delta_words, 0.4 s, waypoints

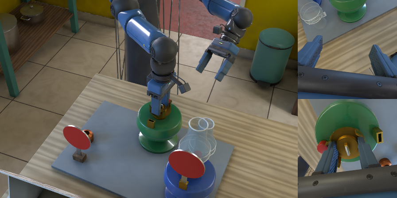R 62 868 906, 0 100 0, -53 0 -85, 42. L 238 855 1067, -49 66 -56, -51 30 80, 94. Base. Camera 1040, 2 68 73, 100 -3 0

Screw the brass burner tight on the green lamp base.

R right 0 tipaway 0 open 10 L near 1 B500500500
